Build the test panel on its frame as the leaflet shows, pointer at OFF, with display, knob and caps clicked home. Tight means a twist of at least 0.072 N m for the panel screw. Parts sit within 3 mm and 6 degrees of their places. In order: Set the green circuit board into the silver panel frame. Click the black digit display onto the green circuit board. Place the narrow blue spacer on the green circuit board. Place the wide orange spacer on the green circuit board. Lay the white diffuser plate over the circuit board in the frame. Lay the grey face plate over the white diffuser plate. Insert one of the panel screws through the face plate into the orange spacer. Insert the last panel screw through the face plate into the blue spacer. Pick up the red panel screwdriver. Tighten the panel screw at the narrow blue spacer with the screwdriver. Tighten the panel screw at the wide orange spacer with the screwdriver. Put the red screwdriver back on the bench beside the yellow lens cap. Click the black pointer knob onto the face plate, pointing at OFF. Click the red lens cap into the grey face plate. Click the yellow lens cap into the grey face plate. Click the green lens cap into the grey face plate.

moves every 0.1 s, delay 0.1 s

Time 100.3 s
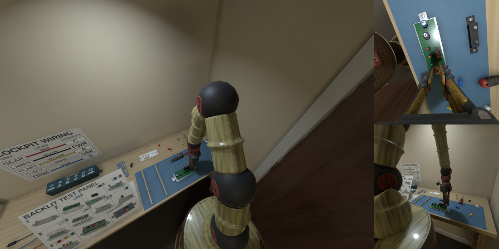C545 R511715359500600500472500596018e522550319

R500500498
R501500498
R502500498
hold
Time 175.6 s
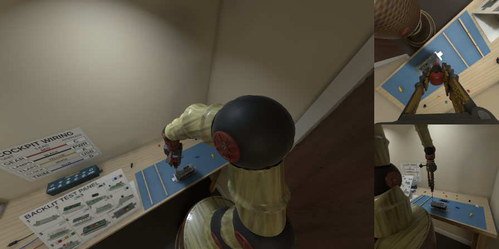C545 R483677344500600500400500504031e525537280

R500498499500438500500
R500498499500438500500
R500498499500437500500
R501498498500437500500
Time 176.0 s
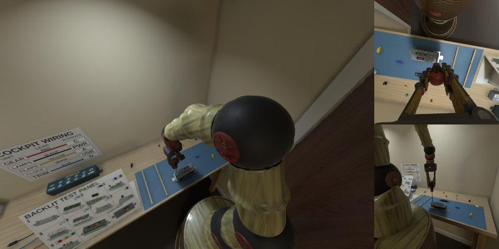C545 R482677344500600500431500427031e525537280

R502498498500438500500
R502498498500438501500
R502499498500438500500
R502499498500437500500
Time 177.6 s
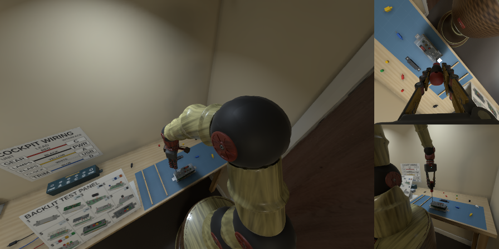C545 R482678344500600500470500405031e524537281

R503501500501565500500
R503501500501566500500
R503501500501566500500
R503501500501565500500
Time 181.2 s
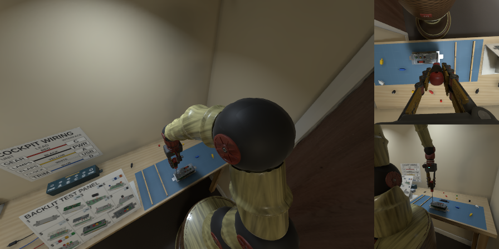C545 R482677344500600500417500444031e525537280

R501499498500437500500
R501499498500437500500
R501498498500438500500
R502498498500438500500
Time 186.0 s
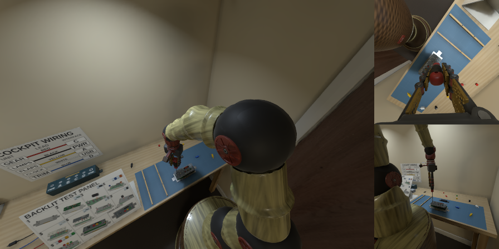C545 R483677344500600500403500526031e526538279

R500499499500437500500
R500499498500438500500
R500498498500438500500
R500498498500438500500
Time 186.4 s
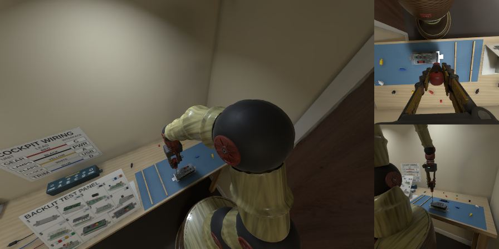C545 R482677344500600500417500444031e525538279

R501498498500437501500
R502499498500437501500
R502498498500437500500
R502498498500438500500
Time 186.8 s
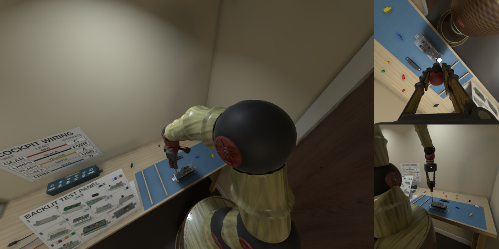C545 R482677343500600500490500401031e526538279

R501498498500438500500e497499502
R502499499500438501500
R502499499501441500500
R503501499500461500500
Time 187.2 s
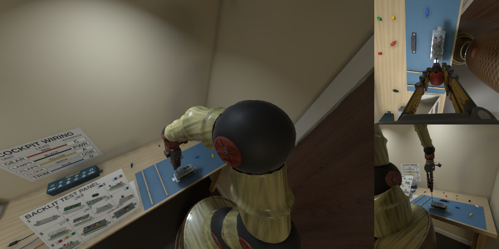C545 R482678343500600500569500427031e525538279

R502502499500488500500
R501502500500522501500
R501501500500547500500
R500501500500561500500
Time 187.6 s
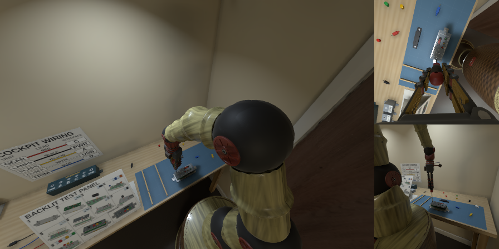C545 R482679343500600500571500430031e525538280

R500501501500565500500
R501501501500565500500
R502501501500565501500
R502501501501565500500
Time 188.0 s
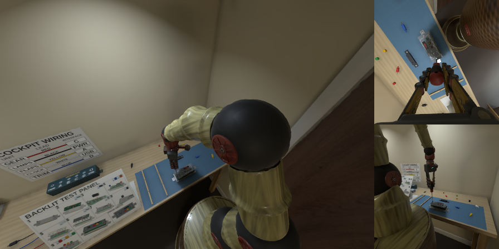C545 R482679344500600500492500400031e525538280

R502501501501565500500
R502501500501565500500
R503501500501566500500
R503501500501565500500
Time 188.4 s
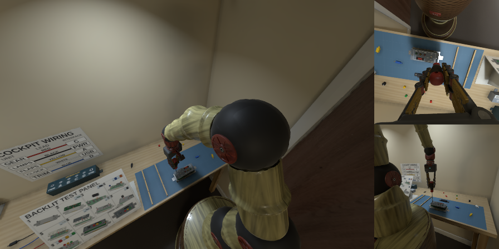C545 R482679344500600500418500443031e525538281

R504501500500565500500
R504501500500565500500
R504501499501565500500
R503501498501565500500
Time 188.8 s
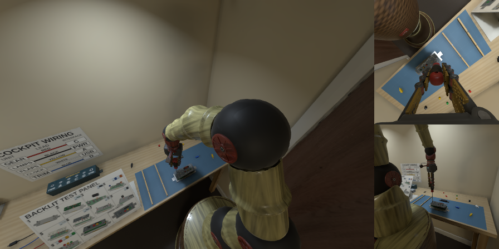C545 R483679344500600499404500528031e525538281

R503501498501565500500
R503501498500565500500
R503501498500565500500
R502501498500566500500
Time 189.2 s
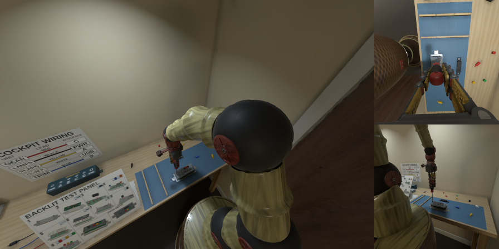C545 R483679344500600500461500592031e525538280

R502501497500566500500
R501501497500565500500
R501501498500561500500
R501501499500540500500
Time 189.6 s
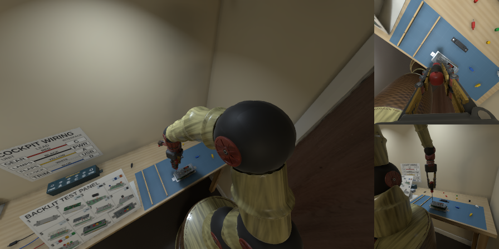C545 R483679343500600500547500588031e525538279

R501501499500518500500
hold
hold
R502501499
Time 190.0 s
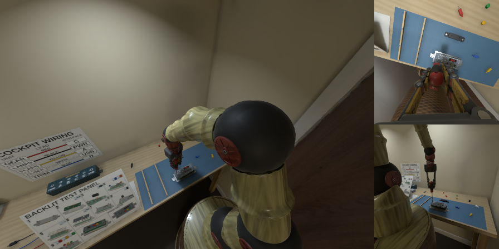C545 R483679343500600500567500574031e525538280

R502499499500497500500
R502497499500490500500
R502496500500475500500
R502496500500457500500
R502497501500444500500
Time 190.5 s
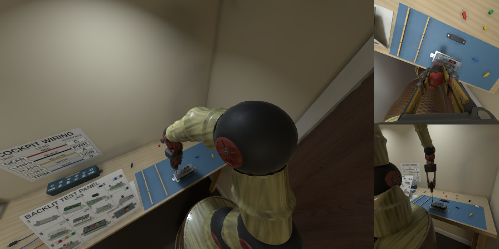C545 R483678343500600500555500584031e526538279

R501498501500439500500
R501498501500438500500
R501498501500437500500
R501498501500437500500
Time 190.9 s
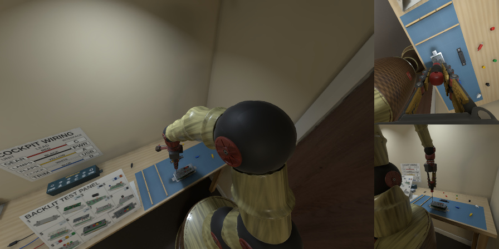C545 R483678344500600500478500597031e526538279

R500498501500438500500
R500499500500438501500
R500499500500437501500
R500499499500437500500
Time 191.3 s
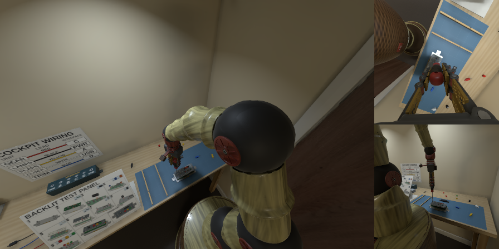C545 R483678344500600500411500546031e525538279

R500498499500438500500
R500498499500438500500
R500498499500438500500
R501498499500437500500
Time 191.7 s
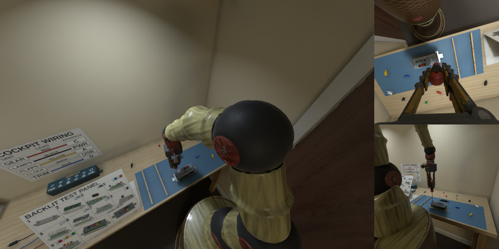C545 R482678344500600500407500463031e525538280

R501498498500437500500
R501498498500437501500
R501498498500438501500
R501499498500438500500
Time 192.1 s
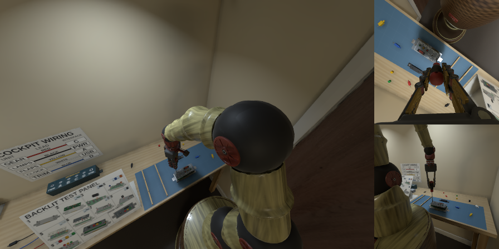C545 R482678343500600500469500405031e525538279

R502499498501438500500
R502499498501437500500
R503498498500437501500
R502499499500450500500
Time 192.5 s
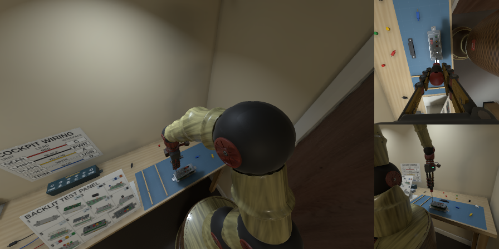C545 R482678343500600500552500414031e526538279

R502502499500474500500
R501503500500505500500
R501502500500536500500
R501501500500556500500
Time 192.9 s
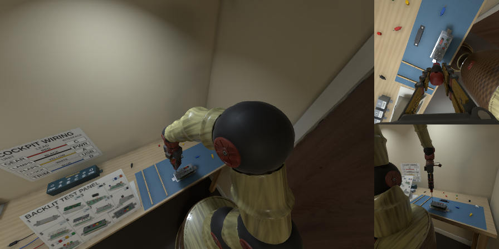C545 R482679343500600500581500442031e525539279

R501501500500564500500
R501501501500565500500
R501501501500565500500
R502501501500565500500
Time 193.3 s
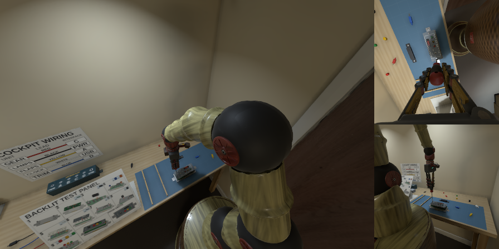C545 R482679343500600500514500401031e525539280

R502501501501565500500
R503501500501566500500
R503501500500566500500
R503501500500565500500
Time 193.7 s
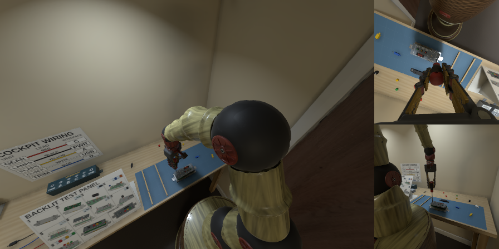C545 R482679344500600500432500427031e525539280

R503501500500565500500
R503501499500565500500
R503501499501565500500
R503501499501565500500
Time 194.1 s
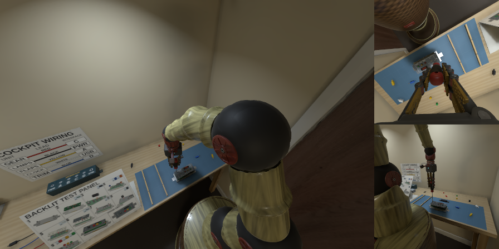C545 R483679344500600500400500507031e525539280

R503501499500565500500
R503501499500565500500
R503501498500566500500
R503501497501566500500
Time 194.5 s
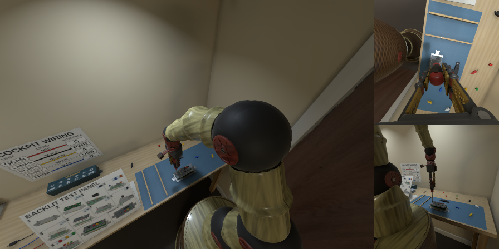C545 R483679344500600500442500581031e525539280

R502501497501565500500
R502501498500565500500
R501501498500565500500
R501501498500552500500
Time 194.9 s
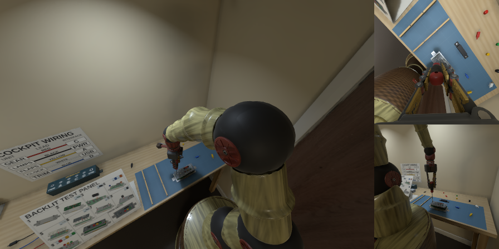C545 R483679344500600500526500596031e525539280

R501501498500528500500
hold
R502501499500502500500
hold
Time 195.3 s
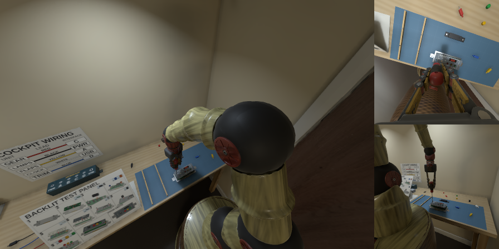C545 R483679343500600500567500574031e525539279

hold
R502498499500494500500
R502496499500484500500
R502496500500465500500
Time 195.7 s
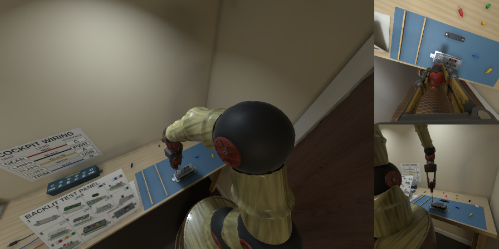C545 R483679343500600500565500576031e526539279

R502497500500449500500
R502498501500440500500
R501498501500438501500
R501498501500438501500
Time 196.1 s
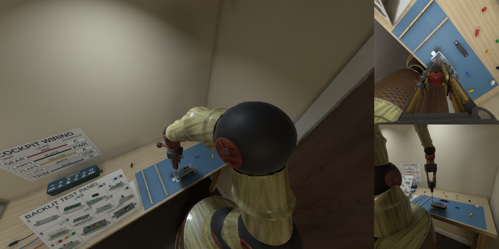C545 R483678343500600500509500600031e526538279

R501498501500438500500
R501498501500438500500
R500498501500437500500
R500499500500437501500
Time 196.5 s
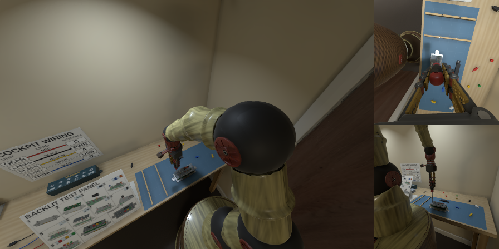C545 R483678344500600500431500572031e526539279

R500499500500437500500
R500498499500438500500
R500498499500438500500
R500498499500438501500
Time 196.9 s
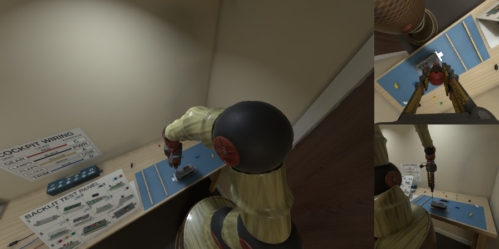C545 R483678344500600500400500494031e525539280

R500499499500437501500
R500498499500437500500
R501498498501437500500
R501498498500438500500
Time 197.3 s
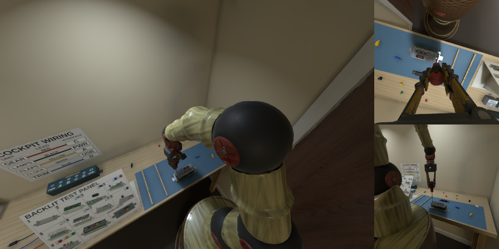C545 R482678344500600500440500420031e525539280

R501499497500438500500
R501498498500438500500
R502498498500437501500
R503498498500437501500
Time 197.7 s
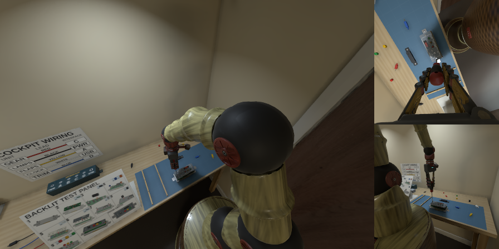C545 R482678343500600500522500402031e525539279

R503499498500442500500
R502501499500462500500
R501503499500488500500
R501502500500521500500
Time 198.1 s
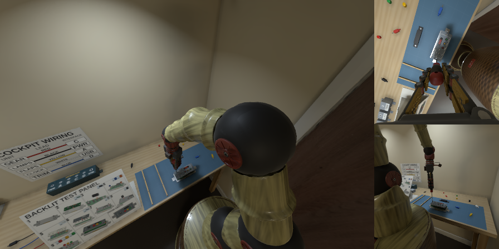C545 R482678343500600500582500443031e525539279

R501501500500547500500
R501501501500562500500
R501501501500565500500
R501501501500565500500
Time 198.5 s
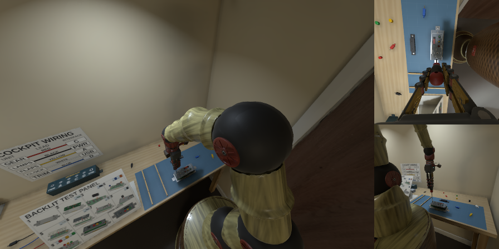C545 R482679343500600500545500411031e525539280

R502501501500565500500
R502501501500565500500
R503501500501565500500
R503501500501565500500
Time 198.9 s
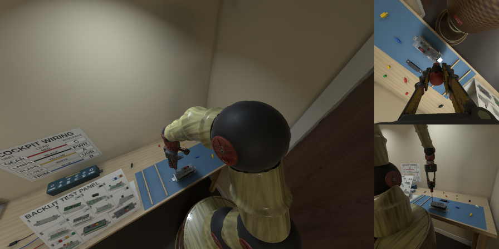C545 R482679344500600500460500408031e525539280

R503501500501566500500
R503501500500566500500
R503501500500565500500
R504501499500565500500
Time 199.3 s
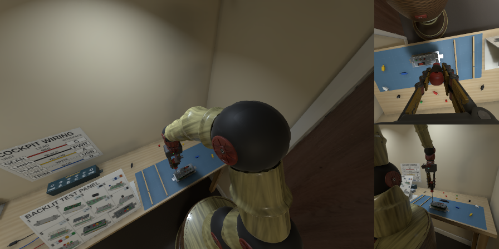C545 R482679344500600500403500474031e525539281

R504501499501565500500
R503501498501565500500
R503501498500565500500
R503501498500565500500
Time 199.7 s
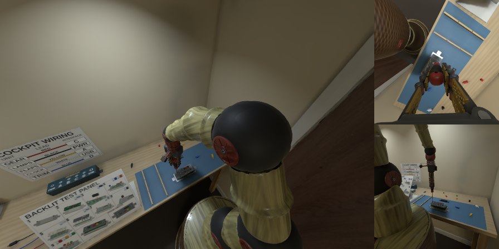C545 R483679344500600500418500558031e525539280

R503501498500566500500
R502501498500566500500
R502501498500565500500
R501501497500565500500
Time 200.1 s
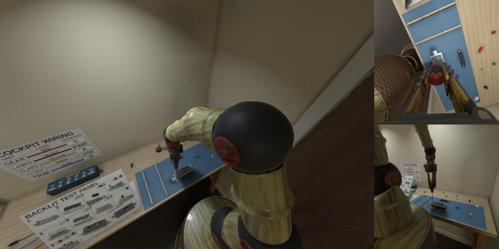C545 R483679344500600500494500600031e525539280

R501501497500561500500
R501501498500541500500
R501501499500518500500
hold
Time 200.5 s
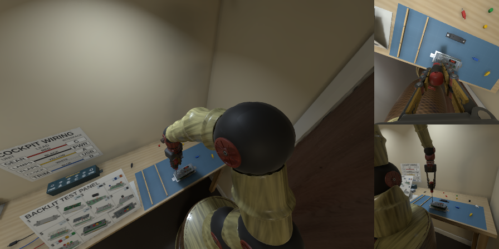C545 R483679343500600500565500576031e525539279

hold
R502501499
R502500499500497500500
R502497499500490500500
